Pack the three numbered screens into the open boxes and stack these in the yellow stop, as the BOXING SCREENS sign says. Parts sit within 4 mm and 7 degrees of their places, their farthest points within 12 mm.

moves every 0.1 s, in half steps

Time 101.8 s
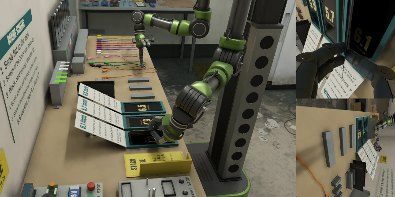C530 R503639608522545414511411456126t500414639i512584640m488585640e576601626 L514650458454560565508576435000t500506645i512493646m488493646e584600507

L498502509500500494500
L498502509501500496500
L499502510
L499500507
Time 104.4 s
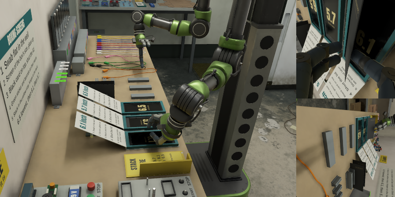C530 R503639608522545414511411456126t500414639i512584640m488585640e576601626 L513651460455561565510576436013t500516645i512486646m488486646e583600507

L501500499
L503500494
L503500484
L504498477
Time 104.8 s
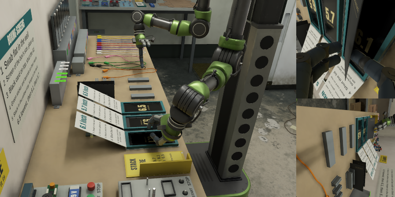C530 R503639608522545414511411456126t500414639i512584640m488585640e576601626 L514651458455561565510576436013t500516645i512486646m488486646e583600506

L505498470
L505496470
L507492468
L504484474
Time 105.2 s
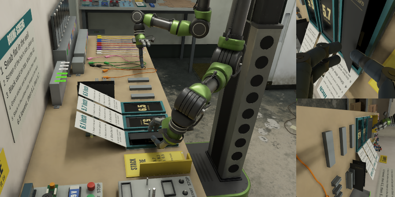C530 R503639608522545414511411456126t500414639i512584640m488585640e576601626 L514651454455561565510576436013t500516645i512486646m488486646e582599503

L497466492496500499500
L485452516493500499500
L468452560486500498500
L451460596480500498500
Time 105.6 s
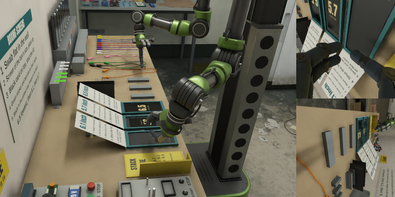C530 R503639608522545414511411456126t500414639i512584640m488585640e576601626 L511644457456564562511573432013t500516645i512486646m488486646e582600504

L440468624476500497500
L435472632473500497500
L434474637473500497500
L434476637473500497500
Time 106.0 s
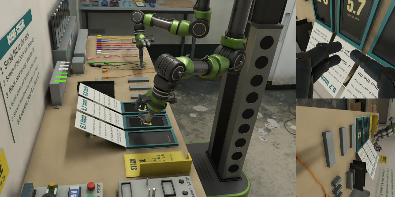C530 R503639608522545414511411456126t500414639i512584640m488585640e576601626 L500640477458574552512562422013t500516645i512486646m488486646e587601515

L434476634474500499500
L434476634474500499500
L434474634474500499500
L432476635473502497500
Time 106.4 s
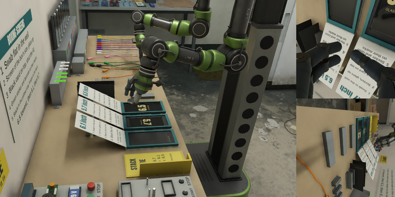C530 R503639608522545414511411456126t500414639i512584640m488585640e576601626 L489637498459582540514549414013t500516645i512486646m488486646e590601518

L427478633473502497500
L422482629470502497500
L413488624467500498500
L409494620464500495500
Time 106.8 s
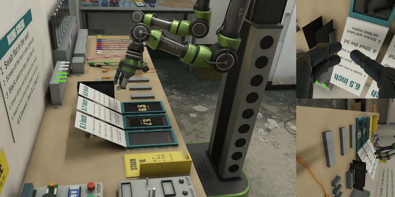C530 R503639608522545414511411456126t500414639i512584640m488585640e576601626 L476635517461589526514533407013t500516645i512486646m488486646e581600517

L400500615461500495500
L397504612459500495500
L395506608459500495500
L402506600461500495500
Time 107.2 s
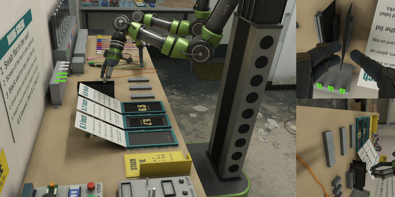C530 R503639608522545414511411456126t500414639i512584640m488585640e576601626 L459636534465594505515511402013t500516645i512486646m488486646e561596525

L421504579469500496500
L444502557477500498500
L469500531
L487498515494500500500
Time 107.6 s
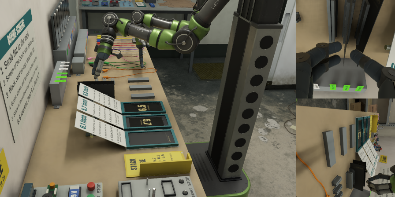C530 R503639608522545414511411456126t500414639i512584640m488585640e576601626 L449637543467594493516498401013t500516645i512486646m488485646e547589534

hold
hold
hold
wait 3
L503498494
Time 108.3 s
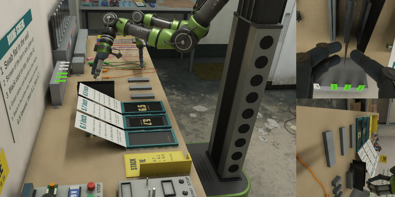C530 R503639608522545414511411456126t500414639i512584640m488585640e576601626 L449637543467594493516498401013t500516645i512486646m488485646e546588534

hold
hold
hold
hold
L503512497
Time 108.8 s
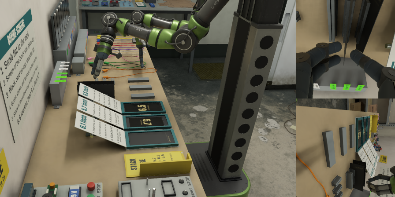C530 R503639608522545414511411456126t500414639i512584640m488585640e576601626 L449637543467594493516498401013t500516645i512486646m488485646e546588534

L503526497500502500500
L504538496
L503542497499502501500
L503540497
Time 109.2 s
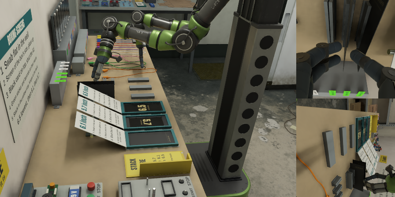C530 R503639608522545414511411456126t500414639i512584640m488585640e576601626 L449641542467594493515498401013t500516645i512486646m488485646e546589534

L501534499
L501524499
L501514499
L501506499
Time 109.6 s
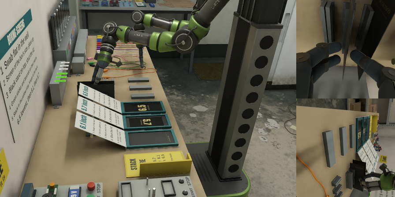C530 R503639608522545414511411456126t500414639i512584640m488585640e576601626 L449646542466594492515497401013t500516645i512486646m488485646e546588534

hold
hold
hold
Lt500495500i500504500m500504500
hold
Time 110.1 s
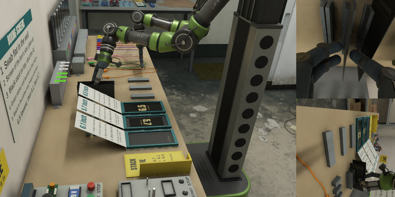C530 R503639608522545414511411456126t500414639i512584640m488585640e576601626 L449647542466594492515497401011t500515645i512486646m488486646e546588534

Lt500495500i500504500m500504500
Lt500495500i500505500m500504500
Lt500495500m500504500
Lt500495500i500505500m500504500
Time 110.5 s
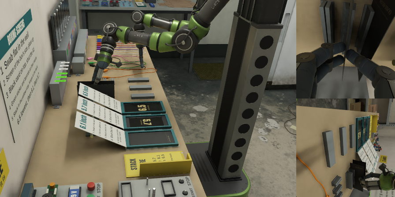C530 R503639608522545414511411456126t500414639i512584640m488585640e576601626 L449647542466594492515497401000t500508646i512492647m488492647e546588534

Lt500499500i500504500m500505500
Lt500498498i500502499m500501499
Lt500494497i500504498m500503498
Lt500490495i500505497m500505497
L504492498t500491496
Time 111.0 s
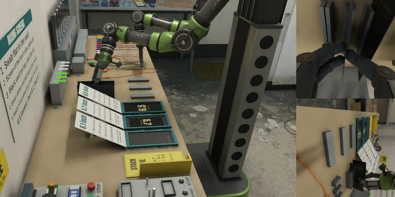C530 R503639608522545414511411456126t500414639i512584640m488585640e576601626 L449647542466594492515497401000t500507645i512493647m488493646e546588534

L506482500i500506498
L514470499
L524462500503500500500i500506497
L550464502506500500500
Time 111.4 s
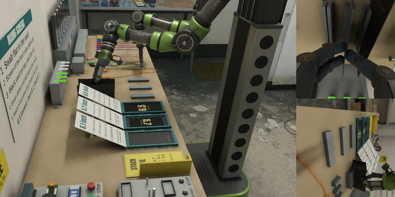C530 R503639608522545414511411456126t500414639i512584640m488585640e576601626 L450643542466594493515497401000t500506645i512493647m488493646e548589534

L581472503510500501500
L612484504513502501500
L633492504517502502500
L642498503517502502500
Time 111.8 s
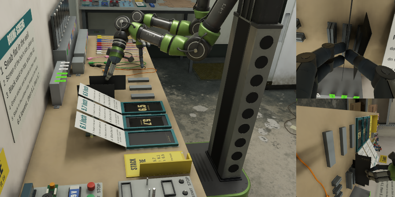C530 R503639608522545414511411456126t500414639i512584640m488585640e576601626 L465640543465594499514504401000t500506645i512493646m488493646e562596529

L645500503519502503500
L639500495520502502500
L628502480524502503500
L608504452529502504500
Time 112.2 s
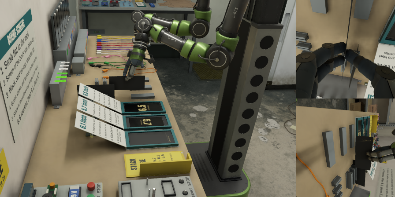C530 R503639608522545414511411456126t500414639i512584640m488585640e576601626 L487640544464593509513515402000t500506645i512493646m488493646e583601521

L585506420533502505500
L563508393537502506500
L547508373541502508500
L538510362544500510500
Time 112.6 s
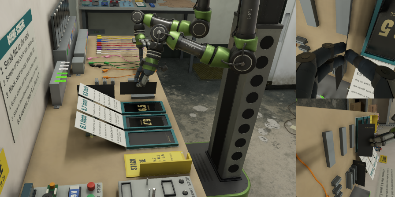C530 R503639608522545414511411456126t500414639i512584640m488585640e576601626 L499641530461588528511534407000t500506645i512493646m488493646e602600515

L533510358544500510500
L533512355544500510500
L532512354544500510500
L533512355543500512500
